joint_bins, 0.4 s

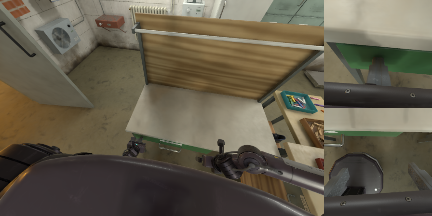R joints 55 72 -105 135 -44 -50 127, 261 -215 876, 24 2 -97, 9 -100 0, 110. L joints -16 41 -57 92 43 -19 41, 343 215 734, 78 0 -63, -1 -100 -1, 0. Torso joints 827. Base. Head 12 56. Camera 117 13 1526, 55 11 -83, 20 -98 0

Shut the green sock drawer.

128 128 128 128 129 128 127 255 123 129 127 131 131 129 125 0 128 128 128 128 128 128
